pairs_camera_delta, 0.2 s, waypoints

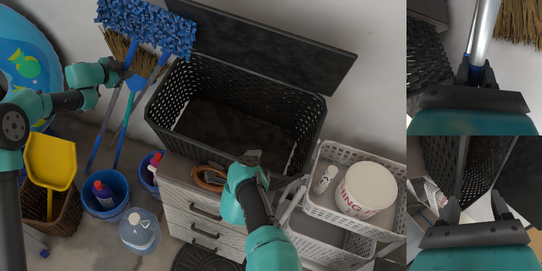R 141 81 1046, 31 -38 87, -18 -93 -33, 62. L -265 -227 1360, 64 -21 74, -51 -84 20, 23. Camera 1227, 1 -49 -87

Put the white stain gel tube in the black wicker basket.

R: position x=+62 y=+21 z=-11 rotation rx=+0.3 ry=+4.8 rz=-9.6 grip=+2 | L: position x=-1 y=+1 z=+3 rotation rx=+0.0 ry=-0.3 rz=-0.4 grip=-23
